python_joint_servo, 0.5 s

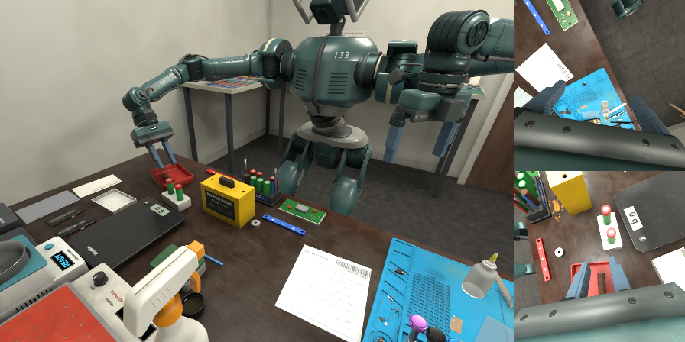R joints 87 55 -98 71 -55 68 -76, 547 -295 90, 7 55 -83, 99 -14 -1, 32. L joints 127 67 -115 111 -74 94 -89, 401 323 231, 0 0 -100, -76 65 0, 110. Torso joints 310. Base. Camera 950 316 436, -72 -49 -48, -57 82 0
right.servo_j([1.512, 0.961, -1.719, 1.243, -0.955, 1.178, -1.322])
right.gripper.move(0.032)
left.servo_j([2.216, 1.173, -2.002, 1.940, -1.286, 1.640, -1.558])
left.gripper.move(0.110)
torso.move(0.310)
base.move(0.000, 0.000, 0.000)

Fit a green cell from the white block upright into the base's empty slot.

right.servo_j([1.730, 0.511, -1.948, 1.145, -1.283, 1.336, -0.985])
left.servo_j([2.218, 1.173, -2.001, 1.939, -1.284, 1.642, -1.558])
torso.move(0.309)
